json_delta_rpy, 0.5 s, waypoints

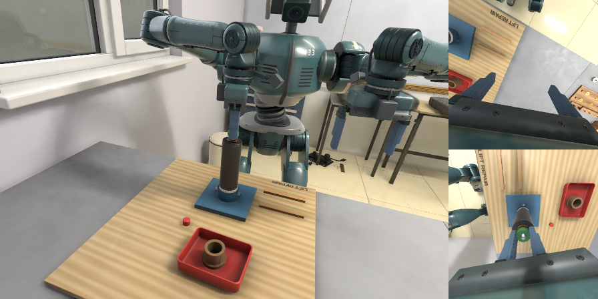R 477 -158 220, 0 1 -100, 100 -2 0, 25. L 510 132 230, 0 0 -100, 0 100 0, 110. Base. Camera 1045 -143 456, -89 -5 -45, -10 99 7

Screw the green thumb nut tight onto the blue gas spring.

{"right": {"position": {"x": -0.4, "y": -1.9, "z": -1.0}, "rotation": {"roll": -0.7, "pitch": 0.2, "yaw": -64.6}, "grip": 0.01}, "left": {"position": {"x": -0.5, "y": -0.9, "z": 0.6}, "rotation": {"roll": 0.1, "pitch": 0.0, "yaw": 0.0}}, "base": {"forward": -0.2, "left": -0.2, "turn_left": 0.0}}
